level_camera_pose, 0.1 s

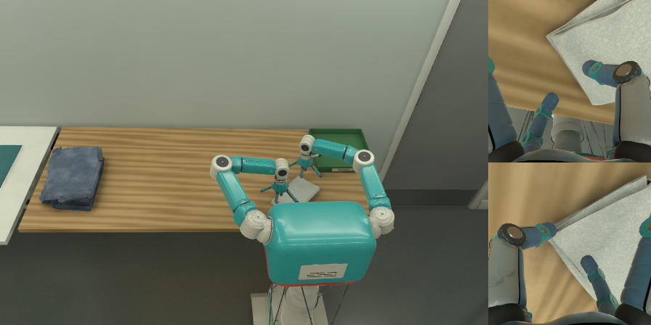R 388 1571 1490, 6 100 0, -41 2 -91, 40, tips 0 -27 123, 95 0 109, 0 27 123, -95 0 110. L 245 1572 1310, 5 100 -3, 41 1 91, 39, tips 0 26 123, 96 0 108, 0 -26 123, -95 0 110. Base. Camera 1643, 3 71 70, 100 -4 0
R597893622506600500459502409040t500500500i500500500m500500500r500500500 L561893578505600497541501591039t500500500i500500500m500500500r500500500 B500500500

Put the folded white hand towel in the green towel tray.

R599893619504600503475504403040i502500498r498500498 L565893576505600501525498597039r498500498
